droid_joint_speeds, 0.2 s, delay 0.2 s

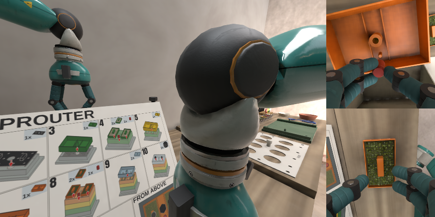R joints 86 39 -82 125 -105 84 71, 300 -39 86, 0 0 -100, -83 -56 1, 31, tips 0 -25 146, 12 23 147, -12 23 147. L joints 107 71 -92 93 -75 82 -21, 505 281 231, -2 4 -100, 45 -89 -4, 6, tips 0 12 145, 12 -11 147, -12 -11 147. Torso joints 468. Base. Camera 201 4 312, 98 5 -20, 5 -100 0

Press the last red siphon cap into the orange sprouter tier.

[0.00, 0.00, 0.00, 0.00, 0.00, 0.00, 0.00, 0.75, 0.000, 0.000, 0.000, 0.000, 0.000, 0.000, 0.000, 0.000, 0.000, -0.07, 0.00, -0.01, 0.04, -0.05, -0.08, 0.02, 1.00, 0.000, 0.000, 0.000, 0.000, 0.000, 0.000, 0.000, 0.000, 0.000, 0.000, 0.000, 0.000, 0.00]
